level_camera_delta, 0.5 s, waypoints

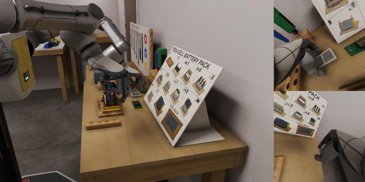R -73 276 654, 0 100 0, 95 0 -31, 14, tips 15 29 134, 16 72 135, 7 47 80, -11 44 71. L -24 433 1110, 0 100 0, -96 0 -26, 67, tips 12 -10 134, 26 -93 136, 7 -93 135, -11 -43 71. Base. Camera 448, -1 36 93, 100 2 0

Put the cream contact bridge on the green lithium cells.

R500500500500500500499t500500500i500500499m500500499r500500500 L500501500500500500484t501487499i500510499m500510499r500500499 B500500500
